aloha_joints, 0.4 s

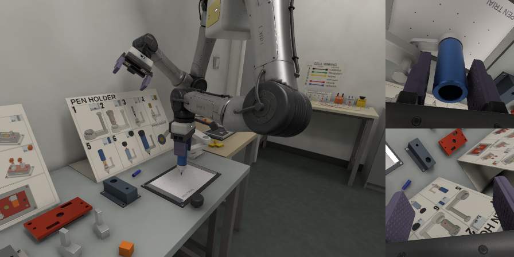R joints 6 8 -33 126 38 -82 107, 363 33 341, 21 74 -64, 80 24 55, 94. L joints -5 34 -58 121 13 -89 38, 182 134 118, 0 0 -100, 42 91 0, 43. Torso joints 597. Base. Camera 243 810 418, -13 -94 -31, -99 11 6
[-0.088, 0.588, -1.010, 2.105, 0.225, -1.549, 0.660, 0.46, 0.101, 0.138, -0.573, 2.191, 0.669, -1.424, 1.861, 1.00, 0.597, 0.000, 0.000, 0.000]

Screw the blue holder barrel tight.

[-0.258, 0.471, -0.789, 2.107, 0.125, -1.591, 1.157, 0.31, 0.103, 0.136, -0.573, 2.191, 0.668, -1.424, 1.861, 1.00, 0.597, 0.000, 0.000, 0.000]
